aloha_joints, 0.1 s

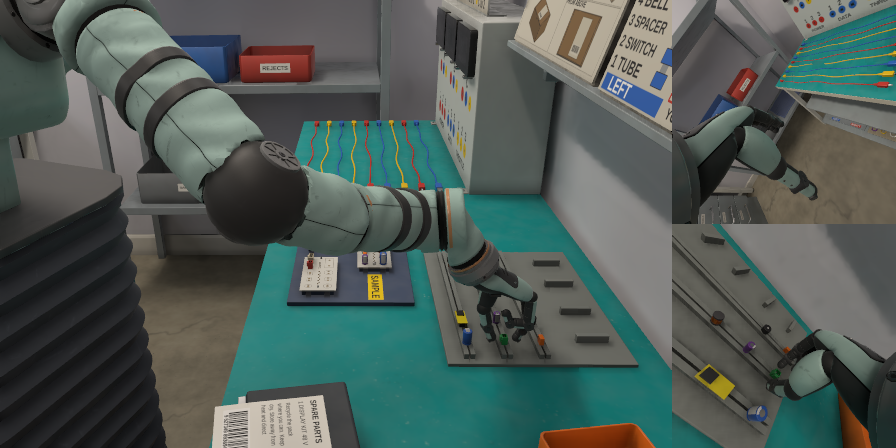R joints -27 55 13 86 41 -58 83, 217 -687 29, 0 0 -100, 36 -93 0, 11, tips 13 23 104, 13 56 106, 5 37 62. L joints 49 13 -21 96 53 -123 78, 554 82 256, 0 0 -100, -100 0 0, 81, tips 13 10 103, 18 -89 104, 3 -89 105. Torso joints 307. Base. Camera -493 -743 511, 84 35 -42, 38 -92 -2
[0.855, 0.219, -0.372, 1.670, 0.925, -2.144, 1.356, 1.00, 0.013, 0.010, 0.103, 0.018, -0.089, 0.104, 0.003, -0.089, 0.105, -0.470, 0.955, 0.234, 1.501, 0.714, -1.021, 1.456, 0.14, 0.013, 0.023, 0.104, 0.013, 0.056, 0.106, 0.005, 0.037, 0.062, 0.307, 0.000, 0.000, 0.000]

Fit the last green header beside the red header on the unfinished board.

[0.854, 0.219, -0.372, 1.670, 0.925, -2.145, 1.356, 1.00, 0.013, 0.010, 0.103, 0.018, -0.089, 0.104, 0.003, -0.089, 0.105, -0.467, 0.949, 0.230, 1.495, 0.705, -1.013, 1.454, 0.14, 0.013, 0.023, 0.104, 0.012, 0.056, 0.106, 0.005, 0.037, 0.062, 0.307, 0.000, 0.000, 0.000]
